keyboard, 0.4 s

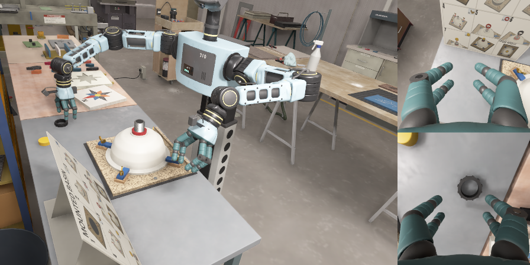R -534 651 1169, 0 100 -3, -67 2 74, 75, tips 18 -46 131, 19 46 131, -19 46 131, -19 -46 131. L 24 480 650, -42 79 -45, -73 0 69, 38, tips 18 27 131, 19 -27 131, -19 -27 131, -19 27 130. Base. Camera 712, 7 50 86, 99 -13 0

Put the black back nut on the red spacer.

R> a5 f6 w3 i1 e1 L> x1
